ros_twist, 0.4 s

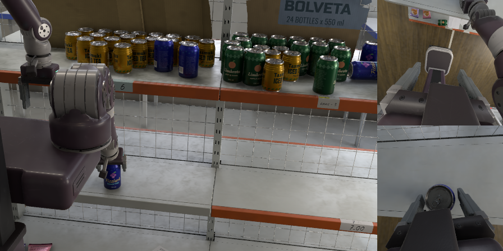R 632 -83 616, 57 11 -81, 19 -98 1, 84. L 349 28 973, 0 0 -100, 0 -100 0, 94. Camera -783 -511 1472, 90 9 -42, 12 -99 4

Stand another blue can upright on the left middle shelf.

right_twist: {linear: {x: -0.056, y: -0.012, z: 0.079}, angular: {x: 0.00, y: 0.00, z: 0.00}}
right_gripper: {position: 0.084}
left_twist: {linear: {x: 0.000, y: 0.000, z: 0.000}, angular: {x: 0.00, y: 0.00, z: 0.00}}
left_gripper: {position: 0.094}
